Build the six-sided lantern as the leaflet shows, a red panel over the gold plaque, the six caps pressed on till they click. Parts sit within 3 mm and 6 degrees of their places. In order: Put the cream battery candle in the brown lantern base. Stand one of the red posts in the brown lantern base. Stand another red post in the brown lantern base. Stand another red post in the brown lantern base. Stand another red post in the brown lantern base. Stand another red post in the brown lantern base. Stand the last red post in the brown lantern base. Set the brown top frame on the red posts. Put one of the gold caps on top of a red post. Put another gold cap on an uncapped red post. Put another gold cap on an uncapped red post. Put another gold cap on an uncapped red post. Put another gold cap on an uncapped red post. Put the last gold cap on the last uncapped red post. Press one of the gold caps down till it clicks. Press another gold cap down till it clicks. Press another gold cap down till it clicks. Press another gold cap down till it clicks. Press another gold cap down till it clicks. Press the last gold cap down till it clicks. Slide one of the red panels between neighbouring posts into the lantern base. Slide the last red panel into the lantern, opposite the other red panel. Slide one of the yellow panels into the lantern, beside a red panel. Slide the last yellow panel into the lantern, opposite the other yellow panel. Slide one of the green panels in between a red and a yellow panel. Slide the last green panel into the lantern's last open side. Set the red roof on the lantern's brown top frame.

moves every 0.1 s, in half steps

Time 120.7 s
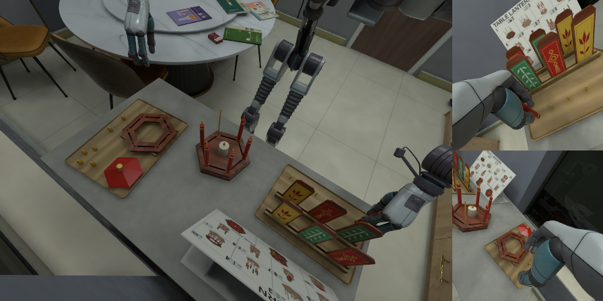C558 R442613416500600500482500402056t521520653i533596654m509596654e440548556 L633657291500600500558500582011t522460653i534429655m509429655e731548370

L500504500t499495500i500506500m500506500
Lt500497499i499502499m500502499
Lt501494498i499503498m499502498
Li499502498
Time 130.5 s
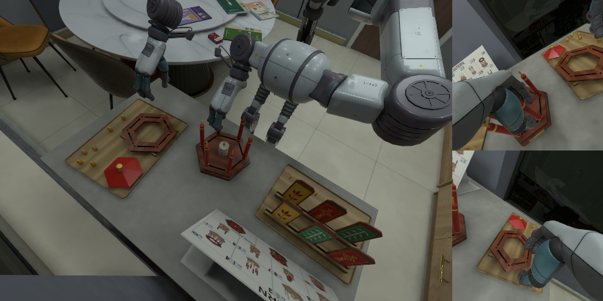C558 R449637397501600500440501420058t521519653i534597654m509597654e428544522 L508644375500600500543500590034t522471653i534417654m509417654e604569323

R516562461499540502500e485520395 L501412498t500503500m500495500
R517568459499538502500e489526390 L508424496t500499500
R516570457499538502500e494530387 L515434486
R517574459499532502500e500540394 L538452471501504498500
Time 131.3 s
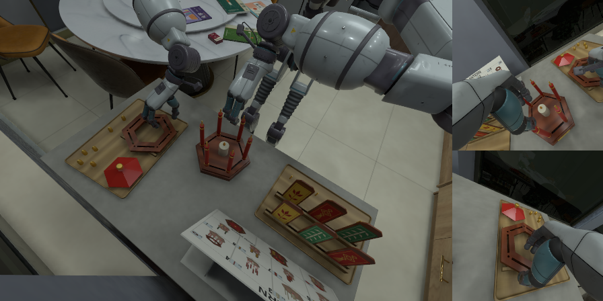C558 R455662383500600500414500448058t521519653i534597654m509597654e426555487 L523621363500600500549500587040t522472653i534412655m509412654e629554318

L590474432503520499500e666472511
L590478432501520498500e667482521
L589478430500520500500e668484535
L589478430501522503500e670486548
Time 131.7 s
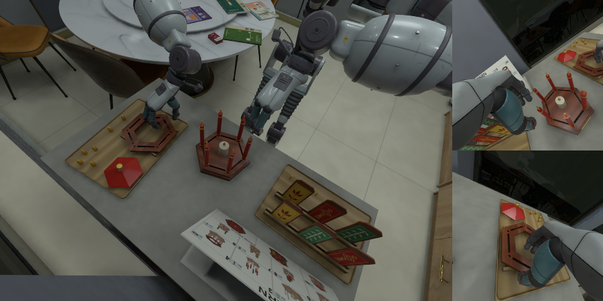C558 R455662383500600500414500449058t521519653i534597654m509597654e426555487 L541615349500600500561500579040t522472653i534412655m509412654e663549322

L591482429502524501500e662492558
R502500501 L591484431502524501500e648496566
L590482428500522500500e638498571
L590486428501522503500e627500577
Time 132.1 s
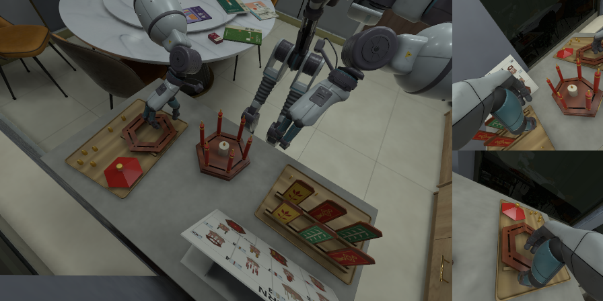C558 R455662383500600500414500448058t521519653i534597654m509597654e426555487 L557612337500600500572500569040t522472653i534412655m509412654e693548335

L591490429501520503500e614504579
L591490429499520502500e596504577
L591492431500518500500
L590498428500516500500
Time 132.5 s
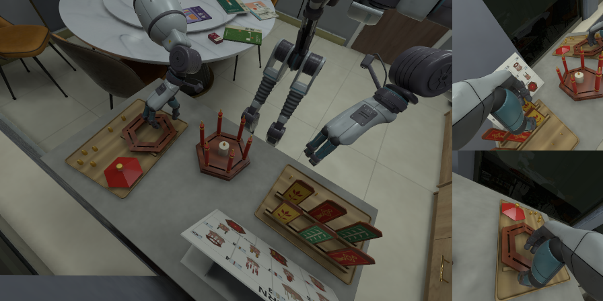C558 R455662383500600500414500448058t521519653i534597654m509597654e426554487 L575610323500600499581500558040t522472653i534412655m509412654e713549350

L589504430502514501500
L578508437500510500500
L565512449500506500500
L544514465
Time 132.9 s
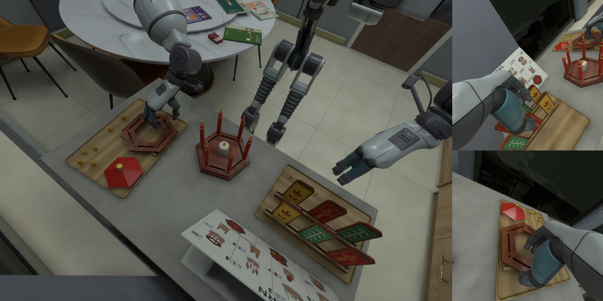C558 R455662383500600500414500448058t521519653i534597654m509597654e426555486 L593612309500600500586500550040t522472653i534412655m509412654e723550361

L527512478
L512508491
hold
hold
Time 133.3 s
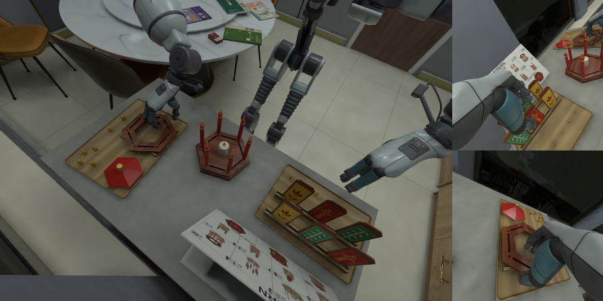C558 R455662383500600500414500448058t521519653i534597654m509597654e426555486 L597613306500600500587500550040t522472653i534412655m509412654e725550363

L500500500
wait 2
R500508500t500503500i500497500m500497500
R502516501t500504500i500498500m500498500
R502526501t500501500i500499500m500499500
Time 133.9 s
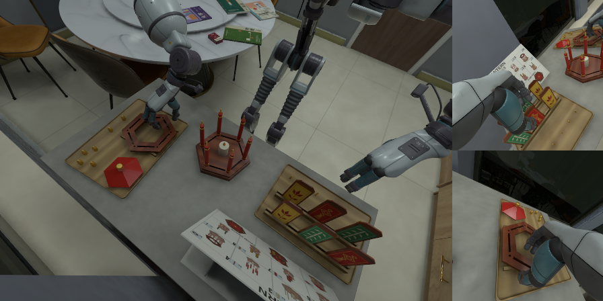C558 R455663383500600500414500449056t521520653i533596654m509596654e426556486 L597613306500600500586500550040t522472653i534412655m509412654e725550362

R503528499t500501500i500499500m500499500
R501526498t500507499i500496500m500496499
R500520500t500501500i500499500m500499500
R499512502t500503500i500498500m500498500
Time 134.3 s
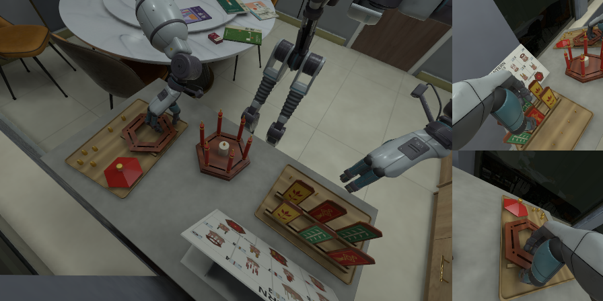C558 R456669383500600501414500449047t522525653i533593654m509593654e427559485 L597613306500600500586500550040t522472653i534412655m509412654e725550362

Rt500497500i500501500m500501500
Rt500498500m500501500
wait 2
Rt500503500i500497500m500497500
Rt500504500i500495500m500495500
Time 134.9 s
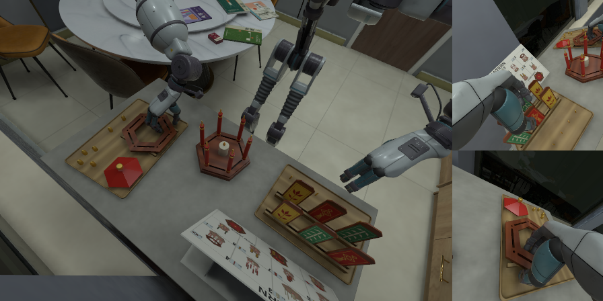C558 R456669383500600500414500449050t521523653i533593654m509593654e427559485 L597613306500600500587500550040t522472653i534412655m509412654e725550362

Rt500504500
Rt500504500i500495500m500496500
Rt500503500i500496500m500496500
Rt500503500i500495500m500496500
Rt500499500i501500500m499500500
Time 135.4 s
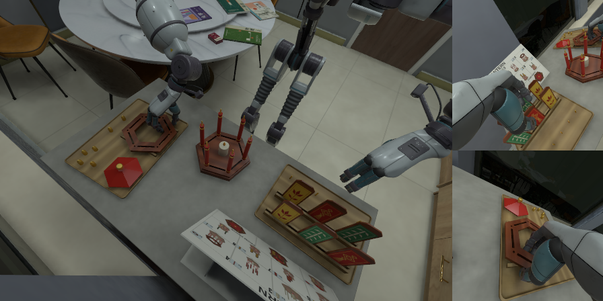C558 R456669383500600500414500449039t521527653i534586655m509587654e427559485 L597613306500600500587500550040t522472653i534412655m509412654e725550362

Rt500506499i500498499m500498499
Rt501512498i499495499m500496499
Rt501516497i499493499m500493498
Ri499493499
Rt501516497i499491498m499492498
hold
Rm500492498
hold
R500498500
R500490500
